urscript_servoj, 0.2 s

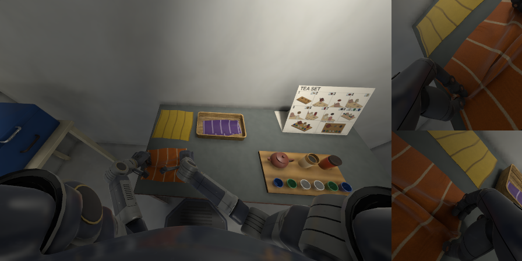R joints -51 6 -4 83 -28 -64 52, 364 81 18, -1 0 -100, 98 18 0, 46, tips 15 16 124, 24 77 125, 6 78 125, -10 40 65, -21 39 60. L joints 38 -17 -2 101 30 -61 -57, 347 288 16, 0 0 -100, -98 20 0, 4, tips 15 -40 123, 25 -50 126, 6 -68 123, -10 -43 56, -22 -41 51. Torso joints 650. Base. Head 3 56. Camera 101 4 741, 56 3 -83, 5 -100 0
servoj([-0.8971, 0.0976, -0.0775, 1.4548, -0.4828, -1.1185, 0.9109]) # right
rq_move(132) # right
set_thumb([0.015, 0.016, 0.124]) # right
set_index([0.024, 0.077, 0.125]) # right
set_middle([0.006, 0.078, 0.125]) # right
set_ring([-0.010, 0.040, 0.065]) # right
set_little([-0.021, 0.039, 0.060]) # right
servoj([0.6678, -0.2935, -0.0272, 1.7710, 0.5286, -1.0733, -1.0018]) # left
rq_move(245) # left
set_thumb([0.015, -0.040, 0.123]) # left
set_index([0.025, -0.050, 0.126]) # left
set_middle([0.006, -0.068, 0.123]) # left
set_ring([-0.010, -0.043, 0.056]) # left
set_little([-0.022, -0.041, 0.051]) # left
set_torso([0.650])
set_base([0.000, 0.000, 0.0000])
set_head([0.0501, 0.9763])

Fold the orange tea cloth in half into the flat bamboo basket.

servoj([-0.8966, 0.0983, -0.0780, 1.4440, -0.4859, -1.1097, 0.9167]) # right
set_index([0.023, 0.077, 0.125]) # right
set_middle([0.006, 0.078, 0.126]) # right
set_ring([-0.010, 0.040, 0.066]) # right
servoj([0.6675, -0.2920, -0.0276, 1.7641, 0.5289, -1.0686, -1.0050]) # left
rq_move(255) # left
set_thumb([0.016, -0.054, 0.118]) # left
set_index([0.020, -0.038, 0.121]) # left
set_ring([-0.011, -0.042, 0.056]) # left
set_little([-0.021, -0.041, 0.052]) # left
